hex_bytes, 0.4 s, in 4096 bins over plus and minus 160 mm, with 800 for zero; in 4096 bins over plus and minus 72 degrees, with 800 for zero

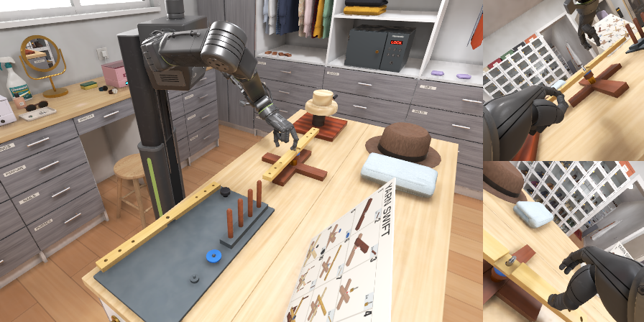R 145 486 866, 9 99 -14, 82 -15 -55, 45, tips 12 10 104, 20 68 106, 6 68 105, -9 33 54, -18 33 48. L 132 553 1159, 23 89 -39, -67 44 60, 0, tips 28 -66 79, 24 -92 102, 4 -33 54, -8 -32 49, -18 -32 46. Base. Camera 629, -1 54 84, 100 1 0

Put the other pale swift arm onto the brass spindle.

43674F80C75D88281C71C8008008008008008008008008008017FF80D7FC7FF816800800800800800800FFF800800800800800800800800800800800800800800800800800800
